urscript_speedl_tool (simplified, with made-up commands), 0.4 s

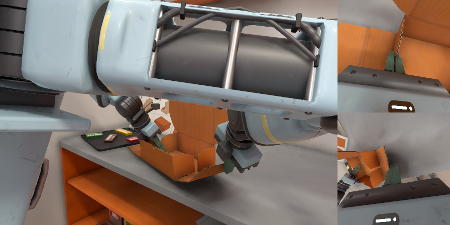R 150 274 646, -5 81 58, 43 54 -72, 0. L -29 326 951, 51 82 25, 49 -5 -87, 3. Base. Camera 361, 0 20 98, 100 1 0

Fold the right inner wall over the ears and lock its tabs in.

right: speedl(in_tool([-0.007, -0.176, 0.036, -0.09, 0.01, -0.02]), a=5)
right: rq_move(174)
left: speedl(in_tool([-0.016, 0.001, 0.019, 0.08, 0.00, 0.07]), a=5)
left: rq_move(255)
set_base([0.000, 0.000, 0.000])
